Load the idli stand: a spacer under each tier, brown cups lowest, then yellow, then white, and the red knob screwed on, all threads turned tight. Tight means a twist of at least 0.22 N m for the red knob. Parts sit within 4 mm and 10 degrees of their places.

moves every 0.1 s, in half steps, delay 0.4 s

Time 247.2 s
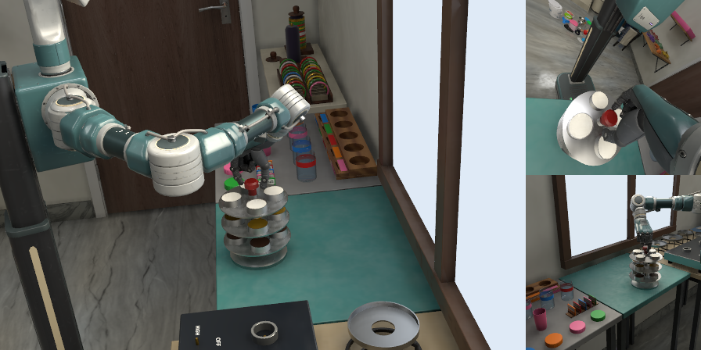C527 R476688606500600501407500536027t515518624i515576625m507544574r490540566l478539560e446639538

Rt500501500i500494500
R496500502500500500500t500503499i500496499
Rt501508498i501493498m500500498r500501498l501501498
Rt501513497i502489497m500500497r500500497
R498500501500502500500m500500497l501501497
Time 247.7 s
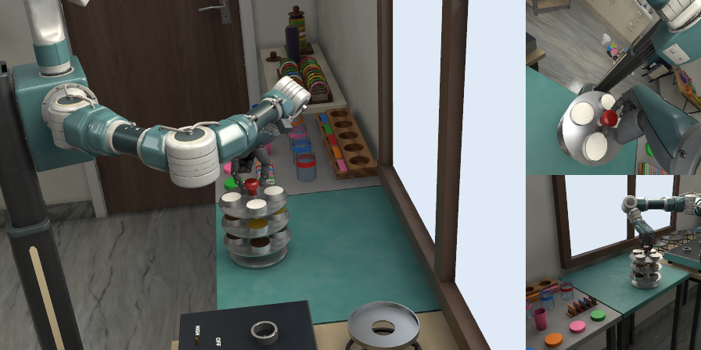C527 R476688605500600500400500497018t515523625i515568626m507544574r490540566l478539560e453640547

R498498501500520500500m500500497r500500497
R498498501499546498500i501489497m500500497r500500497l501500498e483494475
R498498501499578498500m500500497l500500498
R498496501502602499500m500500497r500500497l500500498
R500496500502614499500
R500496500502618499500t502512498m500500497r500501497l500501498
R500498500502620499500
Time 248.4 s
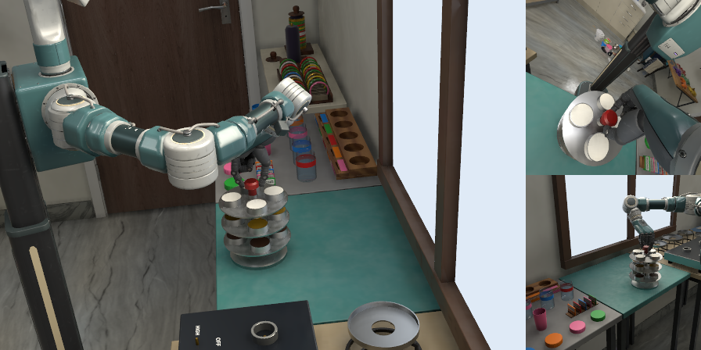C527 R476688606500600500401500511016t515524624i515568625m507544569r490540562l479540556e452640545

R498498501502620499500
R498498501502618499500m500501498r500501498l500501498
R498498501502614499500
R498498501502608499500
R498498501500600500500t504511497r500502499
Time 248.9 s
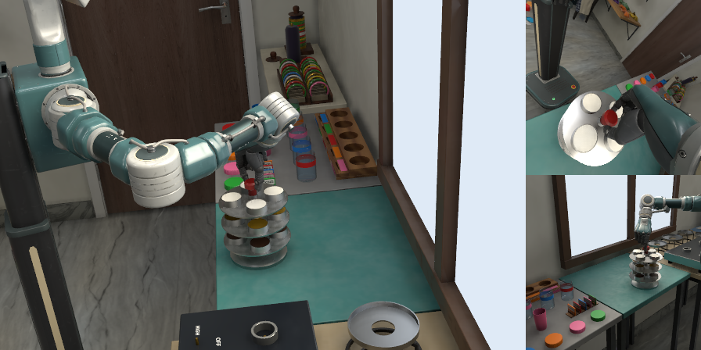C527 R476688605500600500450500587016t514525624i515568625m507544565r490541558l478541553e436640529

R498498501500594500500
R496498502500592500500t505509498i501491498
R496498500500592500500t505511498i501490498
R497498499500596500500t505512498i501489498
R500498500500600500500t505511498e547502521
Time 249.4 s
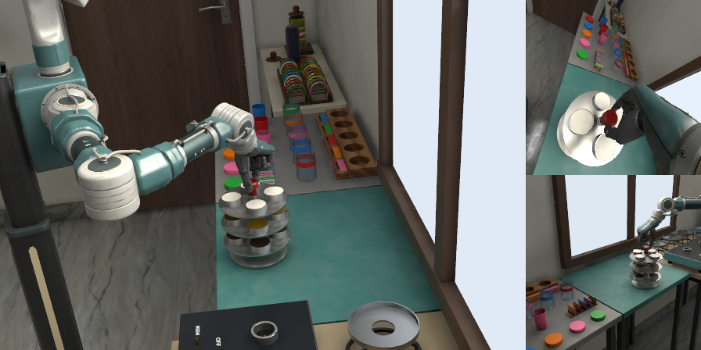C527 R476688605500600500542500591017t513525624i515568625m507545563r490542556l478542551e418639519

R498500501499606498500
R498500501499612498500
R496498505500606500500t505507499i501493499e601502567
R497498506500576500500t503501500i501499500
R497498508497544499500t503498500i500502500
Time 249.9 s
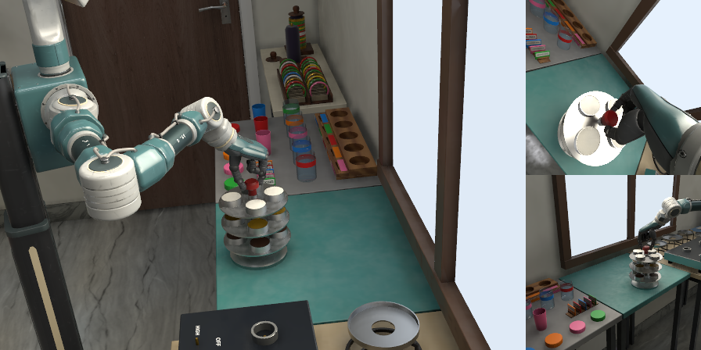C527 R476688605499600500594500534016t513525624i515568626m507545563r490543556l478542551e421639520

R496500505498526501500t503498500i500503500
R496500502501522502500t502498500i500503500
R498500501501522502500t501498500i500503500
R498500501498520501500t501495500i500507500m500499503r500499502l500499501
R496498502498512501500t502495501i500505500m500499507r500496504l500500503
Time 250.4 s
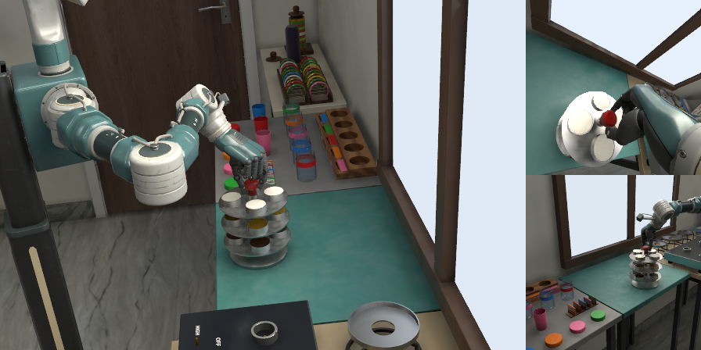C527 R476688605501600500593499463018t510523624i515568626m507545563r490543556l478542551e440640532

R496498502500498500500t502497501m500498507r500499505l500499503
R496498502500470500500t502499500m499500506r500499503l501498506
R498500501500440500500m499500505r500501505
R498500501500410500500l500500503
R498500501500394500500m500500502l500500502
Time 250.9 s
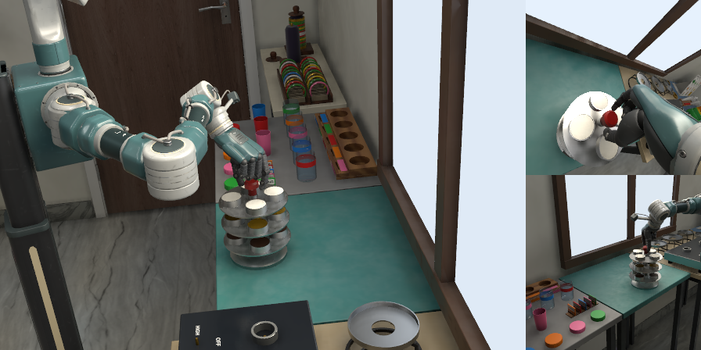C527 R476688605500600500585500448026t513518624i515575626m507544566r490542557l478541552e444640537

R496498502502390499500r500500502
R499498503502394499500
R499496503502400499500r500499501l501500501
R499498503502404499500r500499501
R499498503502408499500
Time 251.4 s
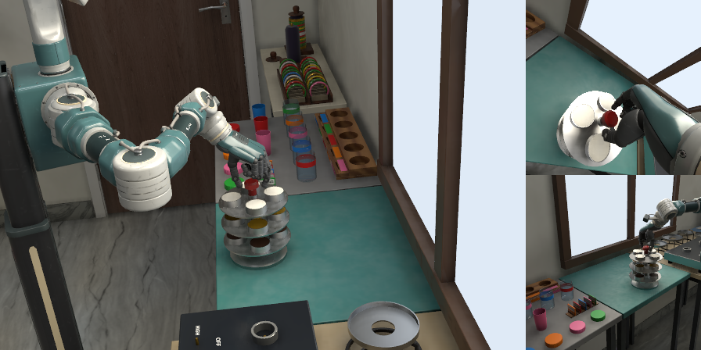C527 R476688605499600499600501500027t515517624i515576626m506543574r490541564l478540558e430639525

R499498503502408499500
R499498503502408499500
R499500503502402499500
R497500504500394500500
R497498504500386500500
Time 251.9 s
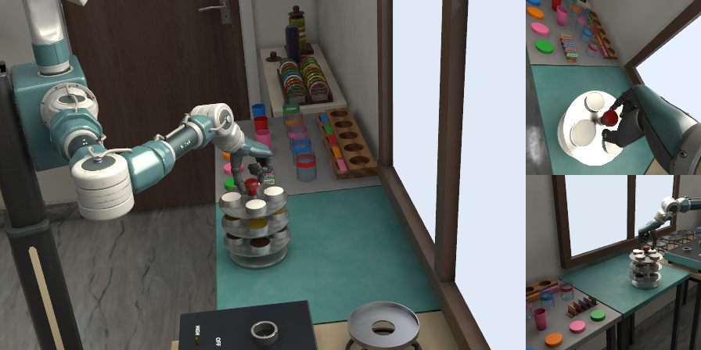C527 R476688605500600499566501575027t515517624i515576626m506543574r490540566l479539560e417638518

R496498505500382500500
R495498503500380500500
R495500503500380500500e584490565
R494500501497380499500
R496498500497380499500i500498499
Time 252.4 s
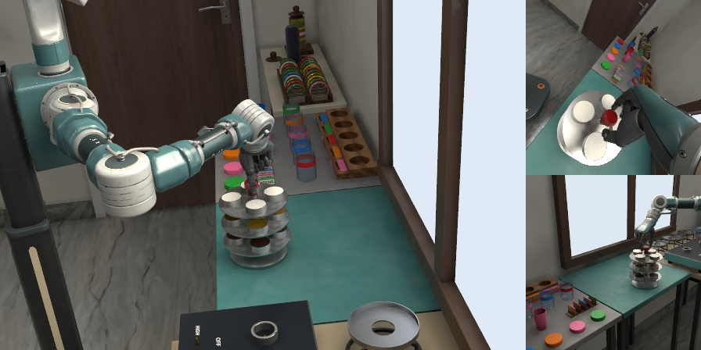C527 R477688605500600500486500599027t515517624i515576626m506543574r490540566l479539560e428640524

R494500501497392499500t501505500i500494499e556502563
R496500500497414499500i500495500
R496500500497444499500
R496500500497472499500t500504500i500496500
Ri500495500
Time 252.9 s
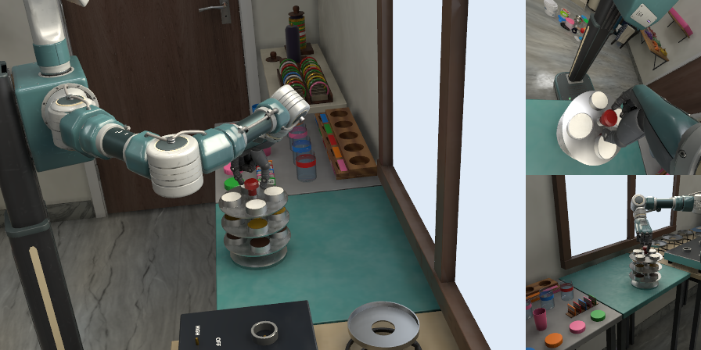C527 R476688606500600501408500539027t515517624i515575626m506543574r490540566l479539560e447640540

Rt500503500i500495500
R498500501500500500500t500501500i500498500
Rt500505499i500495498m500500499r500500499l500500499
Rt501510498i501490497m500500497r500500497l500500497
R498498501500506500500t501511498i502489497
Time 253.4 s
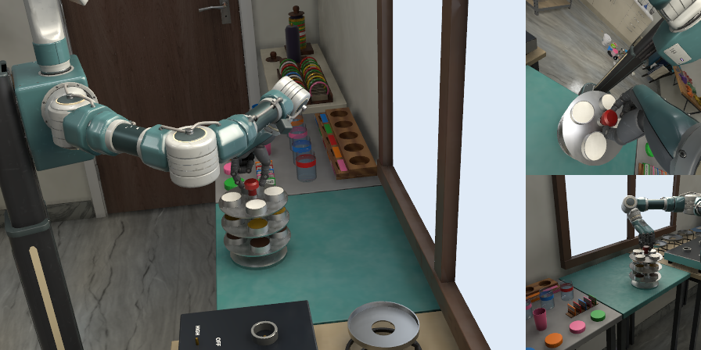C527 R476688606500600500400500496018t515523624i515569625m506543574r490540566l479539560e453640547

R498498501500528500500t501511498i502489498m500500497r500500497l501500497
R498498501500556500500m500500497r500500497l501501498e477496469
R498498501500586500500i501488497m500500497l501501498
R498498501500606500500t504510498m500500497r500500497l500500498
R498498501500618500500
R499496498500614500500t509510498m500500497r499500497l500500498
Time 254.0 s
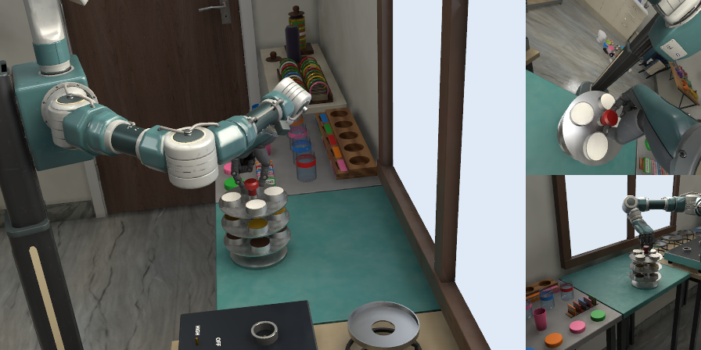C527 R476688606500600500400500508015t514525624i516568625m506543570r491540562l479539556e453640546

R497496495502588499500
R495498494502560499500t512509498i500492498m500500497r500501498l500501498
R496498502500494500500
hold
Rt511508499i501494499m500502499r499501499l500501499
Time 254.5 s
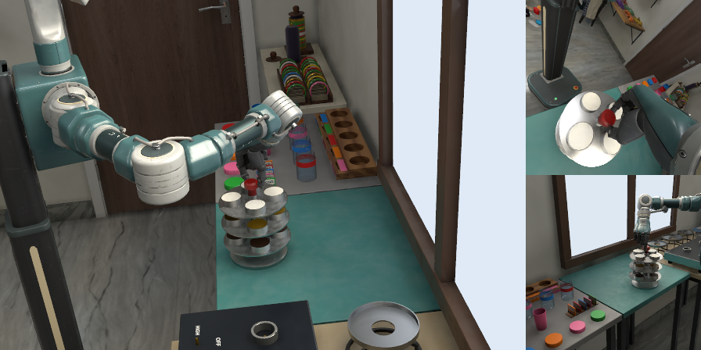C527 R477688606500600500443500582012t508527623i516564624m506543566r490540558l479540553e440640532

hold
Ri501495499r499501499
Rr500502499
R491500500498498501500
hold
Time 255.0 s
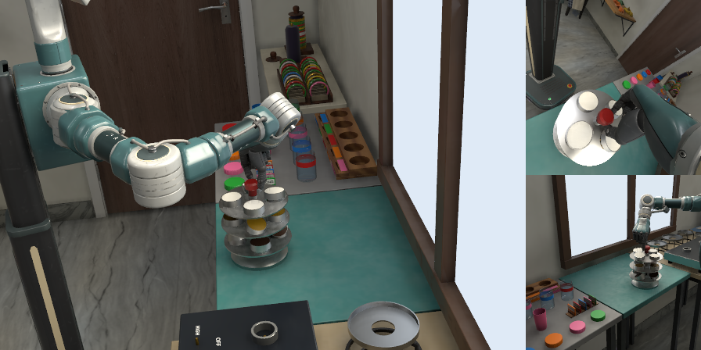C527 R478688606500600500446500584012t513527624i515563625m506544563r490541557l478541551e437640530

hold
R491502500500500500500t506516496i501490497m500500501r500500501
R494504501500506500500t507525491i503481493l500500501
R494506501498514501500t508529489i504478491
R491508500498524501500t508531488i505475490l501500500
